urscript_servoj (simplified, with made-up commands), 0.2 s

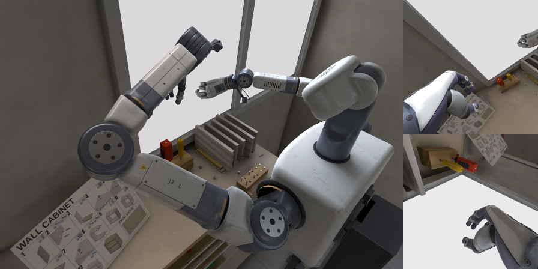R joints 76 55 -79 87 89 -24 -94, 737 -256 361, 93 -9 -37, 1 98 -20, 27, tips 15 26 124, 24 68 125, 6 67 125, -10 40 66, -21 39 60. L joints 120 35 -80 106 86 -97 70, 503 99 577, 0 0 -100, -100 0 0, 26, tips 15 -26 124, 24 -67 125, 6 -68 125, -10 -40 66, -21 -39 60. Torso joints 919. Base. Camera -71 545 1031, 54 -55 -64, -69 -73 4
right: servoj([1.3323, 0.9519, -1.3768, 1.5184, 1.5576, -0.4228, -1.6404])
right: rq_move(184)
right: set_thumb([0.015, 0.026, 0.124])
right: set_index([0.024, 0.068, 0.125])
right: set_middle([0.006, 0.067, 0.125])
right: set_ring([-0.010, 0.040, 0.066])
right: set_little([-0.021, 0.039, 0.060])
left: servoj([2.0882, 0.6173, -1.3994, 1.8517, 1.4966, -1.6930, 1.2222])
left: rq_move(185)
left: set_thumb([0.015, -0.026, 0.124])
left: set_index([0.024, -0.067, 0.125])
left: set_middle([0.006, -0.068, 0.125])
left: set_ring([-0.010, -0.040, 0.066])
left: set_little([-0.021, -0.039, 0.060])
set_torso([0.919])
set_base([0.000, 0.000, 0.0000])

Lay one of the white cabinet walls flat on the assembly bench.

right: servoj([1.3550, 0.9002, -1.3810, 1.4261, 1.6752, -0.6620, -1.5218])
right: rq_move(185)
left: servoj([2.0877, 0.6177, -1.3995, 1.8529, 1.4966, -1.6924, 1.2231])
left: set_middle([0.007, -0.068, 0.125])
left: set_little([-0.021, -0.039, 0.059])
set_base([0.000, 0.000, 0.0003])
